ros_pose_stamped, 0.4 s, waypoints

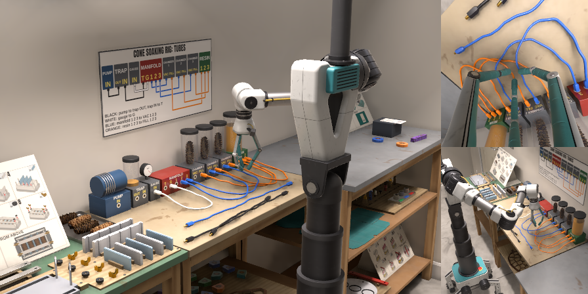R 540 -294 935, 7 -11 -99, 84 54 0, 20, tips 0 -16 199, 14 8 199, -14 8 200. Base. Camera -890 1451 1634, 64 -72 -26, -75 -66 0
pose: {position: {x: 0.5401, y: -0.2937, z: 0.9350}, orientation: {x: 0.477, y: 0.877, z: -0.030, w: 0.054}}
gripper: {position: 0.0197}
thumb: {thumb_x: 0.0000, thumb_y: -0.0159, thumb_z: 0.1994}
index: {index_x: 0.0141, index_y: 0.0080, index_z: 0.1992}
middle: {middle_x: -0.0144, middle_y: 0.0082, middle_z: 0.1999}
base: {forward: 0.0000, left: 0.0000, turn_left: 0.000}

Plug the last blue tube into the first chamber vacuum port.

pose: {position: {x: 0.4819, y: -0.4139, z: 0.9316}, orientation: {x: 0.695, y: 0.717, z: -0.031, w: 0.032}}
gripper: {position: 0.0195}
thumb: {thumb_x: 0.0000, thumb_y: -0.0159, thumb_z: 0.1995}
index: {index_x: 0.0137, index_y: 0.0087, index_z: 0.1992}
middle: {middle_x: -0.0151, middle_y: 0.0083, middle_z: 0.2000}
base: {forward: -0.0001, left: 0.0000, turn_left: 0.000}
